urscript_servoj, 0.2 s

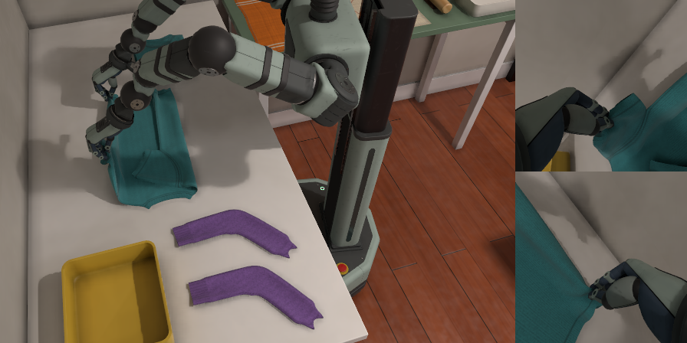R joints 121 -8 -6 83 -11 4 1, 653 -144 50, 9 1 -100, 98 18 9, 0, tips 13 32 104, 18 43 106, 3 39 106, -10 38 102. L joints 128 8 32 92 39 6 2, 620 138 111, 9 1 -100, -98 -19 -9, 0, tips 13 -33 105, 18 -44 106, 4 -42 105, -11 -38 102. Torso joints 670. Base. Camera 315 994 1001, -7 -64 -76, -99 10 0
servoj([2.1162, -0.1476, -0.0970, 1.4445, -0.1884, 0.0756, 0.0093]) # right
rq_move(255) # right
set_thumb([0.013, 0.032, 0.104]) # right
set_index([0.018, 0.043, 0.106]) # right
set_middle([0.003, 0.039, 0.106]) # right
set_ring([-0.010, 0.038, 0.102]) # right
servoj([2.2340, 0.1383, 0.5658, 1.6107, 0.6793, 0.1123, 0.0420]) # left
rq_move(255) # left
set_thumb([0.013, -0.033, 0.105]) # left
set_index([0.018, -0.044, 0.106]) # left
set_middle([0.004, -0.042, 0.105]) # left
set_ring([-0.011, -0.038, 0.102]) # left
set_torso([0.670])
set_base([0.000, 0.000, 0.0000])

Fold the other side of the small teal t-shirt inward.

servoj([2.1419, -0.1525, -0.0971, 1.4977, -0.1907, 0.1183, -0.0003]) # right
set_thumb([0.019, 0.071, 0.078]) # right
set_index([0.015, 0.017, 0.091]) # right
set_middle([0.005, 0.025, 0.097]) # right
servoj([2.2873, 0.1625, 0.6062, 1.7402, 0.7352, 0.1734, 0.1002]) # left
set_thumb([0.019, -0.075, 0.076]) # left
set_index([0.015, -0.017, 0.090]) # left
set_middle([0.004, -0.030, 0.097]) # left
set_torso([0.669])
set_base([0.000, 0.000, 0.0001])
